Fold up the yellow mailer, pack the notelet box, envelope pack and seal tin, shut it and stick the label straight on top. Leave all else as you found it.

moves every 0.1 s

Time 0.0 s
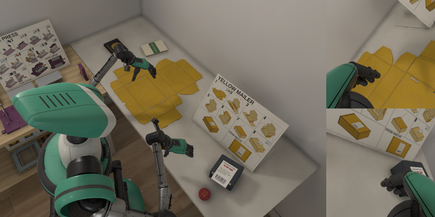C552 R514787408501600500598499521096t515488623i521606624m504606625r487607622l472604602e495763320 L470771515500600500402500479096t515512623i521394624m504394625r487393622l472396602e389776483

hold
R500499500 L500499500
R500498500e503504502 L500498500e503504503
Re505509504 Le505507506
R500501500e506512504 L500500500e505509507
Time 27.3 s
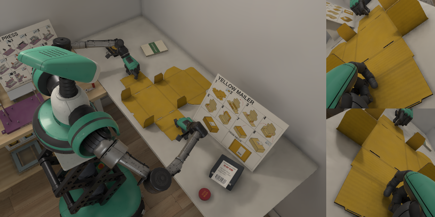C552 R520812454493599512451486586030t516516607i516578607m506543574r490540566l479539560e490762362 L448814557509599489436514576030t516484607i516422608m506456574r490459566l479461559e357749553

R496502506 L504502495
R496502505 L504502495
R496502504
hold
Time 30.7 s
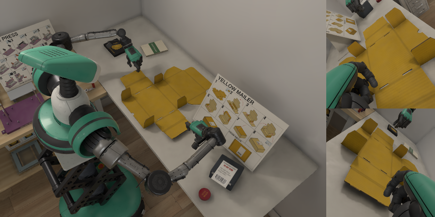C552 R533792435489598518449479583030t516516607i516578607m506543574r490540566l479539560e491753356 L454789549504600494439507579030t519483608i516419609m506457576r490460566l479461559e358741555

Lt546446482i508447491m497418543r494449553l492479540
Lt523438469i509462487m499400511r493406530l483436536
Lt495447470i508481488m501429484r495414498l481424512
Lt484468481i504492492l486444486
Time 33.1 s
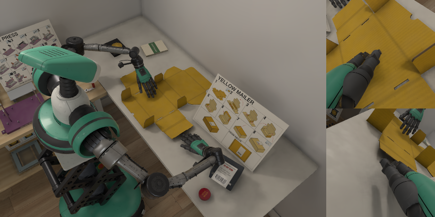C552 R535819423490598515447482583029t556604575i527643597m504654602r482645597l460623585e488758355 L464809531490599514444483581029t556396574i527357596m504347602r483355598l460377585e375749553

R491508513502500501500 L501519499501500500500
R488504516503500502500 L498516501
R487502518503500502500 L497516502e501503499
R486502520503500502500 L498515502i500501501m500504505e503501500
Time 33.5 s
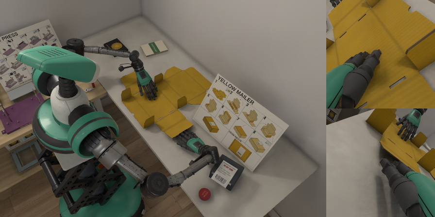C552 R531821429488598518447478582029t556604575i527643597m504654602r482645597l460623585e487761357 L464814531492599513443485581032t556396574i527356596m504341595r482354596l460377585e375750552

R485503523503500502500 Li500501502
R484503525503500502500 L498511500i500501502
R484501525 Lm499507510r499503504
R485497522501500501500 Li499503504m499508511r499504504
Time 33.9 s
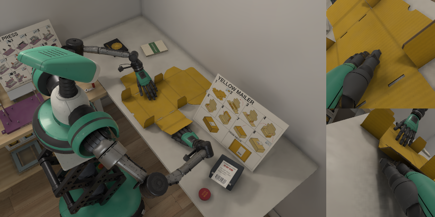C552 R523822440486596522447474581029t556604575i527643597m504653602r482645597l460623585e487764358 L464815531495599510443489581034t556396574i527354594m505340593r483353595l460377585e374751553

R488491518501500501500 Lm499510512
R491485514m500501499 Li499503504m499513515r499504504
R493479512 Lr499503504
R493478513m500502497 Lr499504504
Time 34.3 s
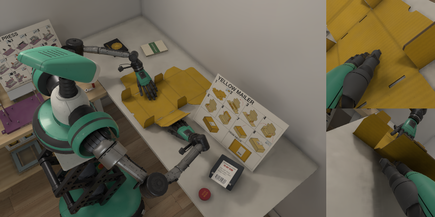C552 R519816447485596523448473581028t556604575i527643597m504651604r482645597l460623585e487763358 L465815531495599510443489581032t556396574i527356596m504342596r482355597l460377585e374751553

R491480516e503493500 Li500501501m499512514
R489484518500500500500m500504495 Lm499513514r500503504
R487487520499500499500m500505494 Li500501501m499514515
R485489522496500498500m500506494 Li500502502m499515515r500503504
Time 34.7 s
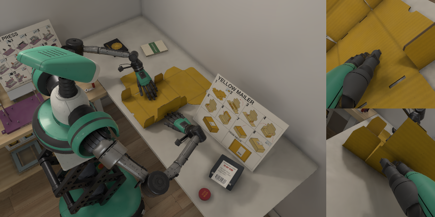C552 R514809454486597522447474581028t556604575i527643597m504650605r482645597l460623585e488761359 L465815531495599510443490581032t556396574i527356596m504343597r482355598l460377585e374750553

R485490524493500496500m500506494 Lr500503503
R485494523491500494500 Li500502502m500514515r500502502
R486499522490500493500m500503497 Lm500517518r500502502
R489502517492499495500m500501498
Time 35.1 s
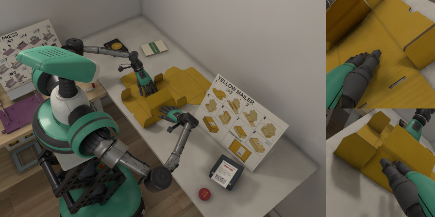C552 R507806463494599509446489584031t556604575i527643597m505656599r482645597l460623585e491761365 L465815531496599510443490581031t556396574i527357597m504343597r482356598l460377585e374750553

Lm499517517
R500501502499500499500m500498501 Lm499518518
Rm500501497 Lm499519519r500501501
R501502500500500500500m500498501 Lm499520519
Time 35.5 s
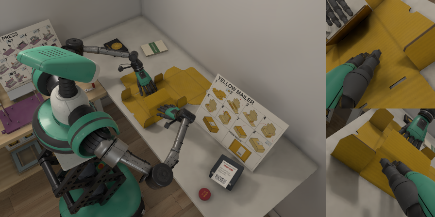C552 R506806465496600506446493584029t556604575i527643597m504653602r482645597l460623585e492762367 L465814531496599509443490581031t556396574i527357597m504344598r482356599l460377585e374750553

Rm500502496 Lm499521520
R506500495502500501500m500502495
R514498484505500504500 Li500500501m499522520
R520497475507500506500m500500497 L497509502m499523521
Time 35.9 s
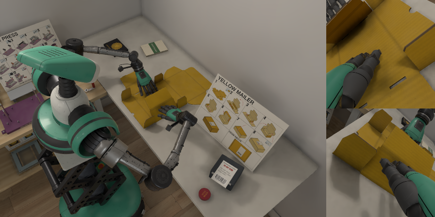C552 R508806461494599510446488583030t556604575i527643597m504655599r482645597l460623585e491761364 L465815531496599509443490581031t556396574i527357598m504344598r482356598l460377585e374750553

R522500471507500505500m500498500 L497505501r501500500
R523499471504500503500m501499500 L498498501i500500499m500524521r500499500
R522495472500500501500m500499502e499487487 L498488502i500498497r500499499
R519484476497500498500m500499504 L496480504i500498498
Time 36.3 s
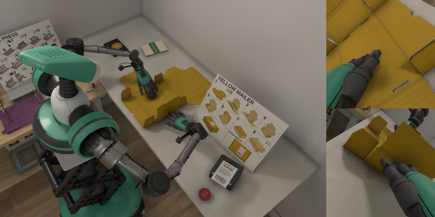C552 R517805449489598517447480582029t556604575i527643597m504653599r482645597l460623585e489758357 L465811530493599511443487581025t556396574i527358599m504354610r482355598l460377585e375749553

R514469482494500496500m500499503 L493477508m500515511
R506459489491502495500m500499503 L489475509501500501500m500503502
R500456494490504495500m500501500 L484475509497500499500i500499498m500484488
R493457500491508495500 L477477508494500496500m500480484
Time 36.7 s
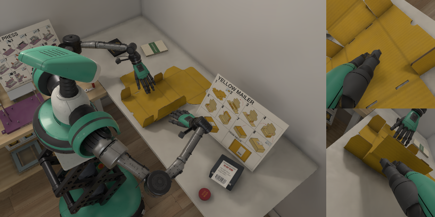C552 R521789443496600506448492585029t556604575i527643597m504653602r482645597l460623585e490750354 L460801534492599511443486581022t556396574i527356596m504362616r482355598l460377585e370745554

R486459505491512496500 L471479506491500494500i500501500m500486487
R481462509491514496500 L469481504490500492500i500501501m500494493
R480466512492514497500 L472483502492501491500
R480473514493514498500 L477487499495502490500
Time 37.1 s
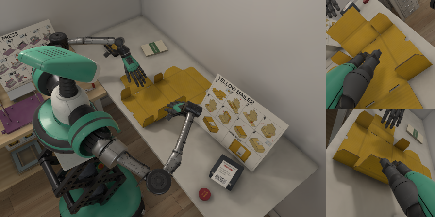C552 R515775445502600495463505593029t556604575i527643597m504654602r482645597l460623585e492745354 L450793535502600500443501582029t556396574i527357596m504348603r482355598l460377585e353741554

R481481515493515499500 L485490496498503488500
R481488517494515500500 L491492493502504487500
R481493519495515501500 L496494491506504486500
R481497519495515501500 L499496490507504485500
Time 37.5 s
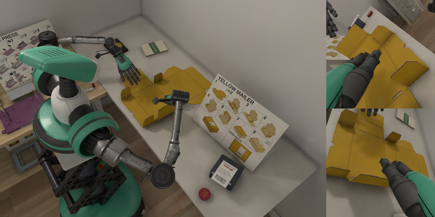C552 R506767453500599484488516598029t556604575i527643597m504654602r482645597l460623585e496745361 L445789533523597500449512585029t556396574i527357597m504347602r482355598l460377585e341737551

R481498519495515501500 L501497490508504485500
R481497519496514501500 L501497489508504485500
R481497520496514501500e508500524 L501496489508505485500
R482498519495515501500e508498526 L501496490508505485500
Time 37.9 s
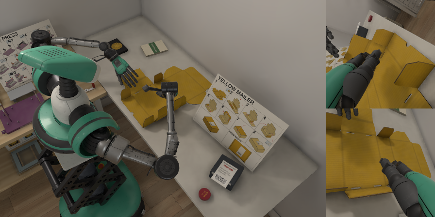C552 R498766461494597478509522597029t556604575i527643597m504654602r482645597l460623585e499746371 L446787528545589509458512590029t556396574i527357597m504347602r482355598l460377585e334733548

R482498519495515501500 L501497490508505484500
R481498519495514501500 L500498490508504484500
R481497519496514500500 L501498489508504485500
R482497519496515500500 L501498489508505485500
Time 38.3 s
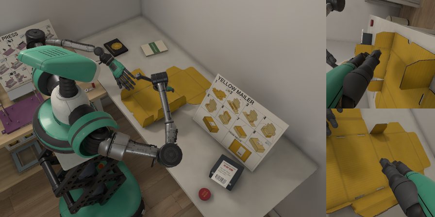C552 R490765469487596473530529591029t556604575i527643597m504654602r482645597l460623585e502746383 L447785524565574515466510594029t556396574i527357597m504347602r482355598l460377585e329729545

R482498519495515501500 L501497489508505485500
R482498519495515501500e502493532 L501498490509505484500
R481497519495514501500e502486529 L502498490509505484500
R482498518496514501500e501483526 L502498491508504485500
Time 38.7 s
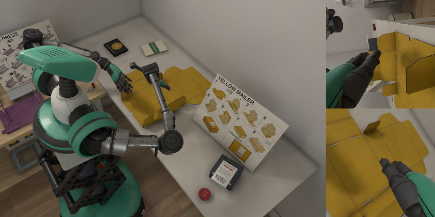C552 R483764476480593470547536581029t556604575i527643597m504654602r482645597l460623585e503743397 L448784520580557518474506596029t556396574i527357597m504347602r482355598l460377585e326728543

R484498516496513501500e500484523 L501498492507504487500
R487498513497511500500e499485520 L501498493507504489500e496509497
R492498508498507500500e499490513 L501499495505503493500
R496499503 L501499497502501496500
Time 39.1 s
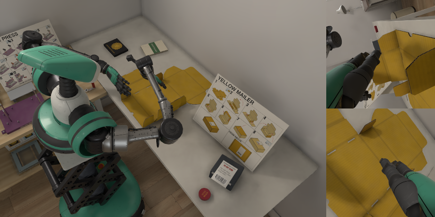C552 R476763483474591469560540569029t556604575i527643597m504654602r482645597l460623585e503737405 L449782517590540518480501598029t556396574i527357597m504347602r482355598l460377585e325730542

L500500498
hold
hold
hold
R500500500t503499500i499500500
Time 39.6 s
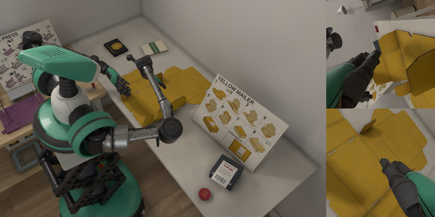C552 R475763483473591469560541569029t556604575i527643597m504654602r482645597l460623585e503737406 L449782517590539518480501598029t556396574i527357597m504347602r482355598l460377585e325730542

Rt522482507i498497503m500497502r501499501
Rt529450524i496492507m500491505r502496503l502501500
Rt511418537i496490508m500486505r504493505l505501500
Rt469401532i496491506m500483503r504489506l507501499
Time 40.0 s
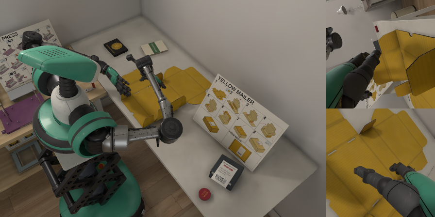C552 R476763483474591469560541569069t583556600i523635604m504643608r484640601l462624585e503737405 L449782517590539518480501598029t556396574i527357597m504347602r482355598l460377585e325730542

Rt437411510m500490500r503493503l507501499
Rt445447496m500495499
Rt470474489m500497500r501498500l502501499
Rt489490492
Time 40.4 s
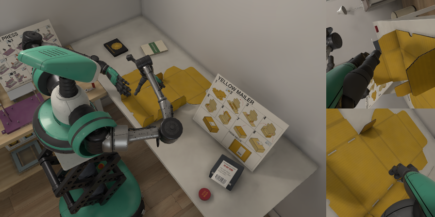C552 R475763483473591469560541569096t520468612i521630607m504632608r487632604l468625584e503737405 L449782517590539518480501598029t556396574i527357597m504347602r482355598l460377585e325730542

Rt499495494
Rt495499498
Rt498499499
hold
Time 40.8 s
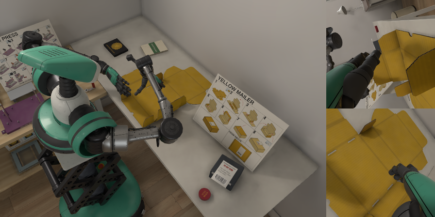C552 R476763483473591469560541569096t515464607i521630607m504630608r488631604l469625583e503737405 L449782517590539518480501598029t556396574i527357597m504347602r482355598l460377585e325730542

Re500501500 Le498505499
hold
Re500501500 Le498506498
hold
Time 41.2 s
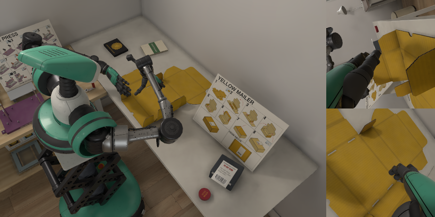C552 R476763483473591469560541569096t515463606i521630607m504630608r488631604l469625583e503737406 L449782517590539518480501598029t556396574i527357597m504347602r482355598l460377585e324732542

Le498506497
hold
Re499501501 Le497509497
hold
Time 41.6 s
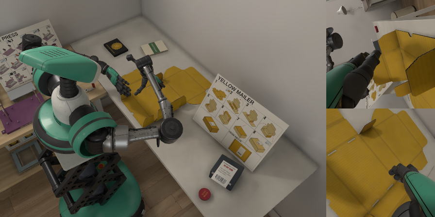C552 R476763483473591469560541569096t515463606i521630607m504630608r488631604l469625583e503737406 L449782517590539518480501598029t556396574i527357597m504347602r482355598l460377585e323735541

Le498510496
Re501497499 Le497512496
L501499500
Le499505498
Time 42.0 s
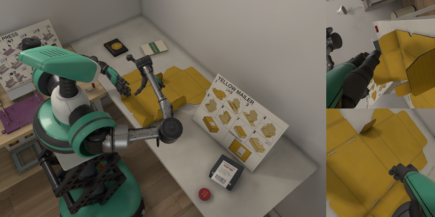C552 R475763483474591469560541569096t515463606i521630607m504630608r488631604l469625583e503737406 L449782517590539518480501598029t556396574i527357597m504347602r482355598l460377585e322738539

hold
hold
hold
hold
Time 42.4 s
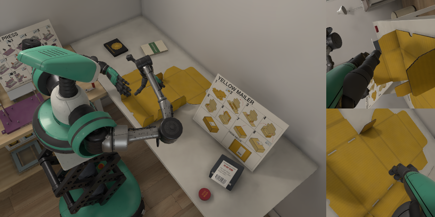C552 R475763483473591469560541569096t515463606i521630607m504630608r488631604l469625583e503736405 L449782517590539518480501598029t556396574i527357597m504347602r482355598l460377585e322739539

hold
hold
L499500500
L499501500501501500500
